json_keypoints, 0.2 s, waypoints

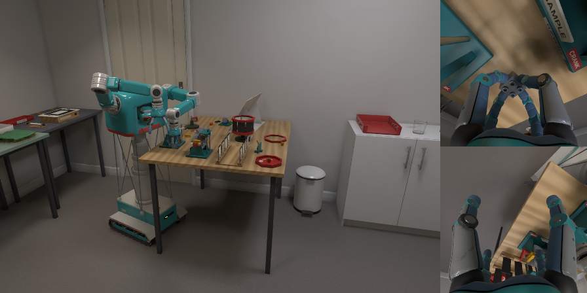R 476 -278 223, -1 0 -100, 0 100 0, 126, tips 0 -73 123, 72 0 123, 0 72 123, -72 0 123. L 410 -77 47, 0 0 -100, 91 41 0, 25, tips 0 18 122, 20 0 122, 0 -21 122, -19 0 122. Base. Camera 1645 -1484 714, -50 80 -34, 85 53 0
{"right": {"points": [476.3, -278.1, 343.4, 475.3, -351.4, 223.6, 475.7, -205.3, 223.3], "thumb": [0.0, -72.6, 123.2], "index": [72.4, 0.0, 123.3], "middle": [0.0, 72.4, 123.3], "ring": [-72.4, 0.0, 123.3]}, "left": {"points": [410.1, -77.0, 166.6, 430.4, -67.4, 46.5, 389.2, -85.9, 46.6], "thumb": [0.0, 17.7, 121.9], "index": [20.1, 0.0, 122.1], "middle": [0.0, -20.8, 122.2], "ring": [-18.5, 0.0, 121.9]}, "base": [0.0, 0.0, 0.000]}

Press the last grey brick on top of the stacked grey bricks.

{"right": {"points": [476.2, -278.1, 343.5, 475.3, -351.4, 223.6, 475.6, -205.3, 223.3], "thumb": [0.0, -72.5, 123.2], "index": [72.3, 0.0, 123.3], "middle": [0.0, 72.3, 123.3], "ring": [-72.3, 0.0, 123.3]}, "left": {"points": [410.9, -76.9, 223.2, 424.7, -70.6, 103.2, 396.5, -82.6, 103.3], "thumb": [0.0, -4.2, 108.0], "index": [-11.4, 0.0, 100.7], "middle": [0.0, 11.6, 100.7], "ring": [13.4, 0.0, 100.4]}, "base": [0.1, 0.0, 0.000]}
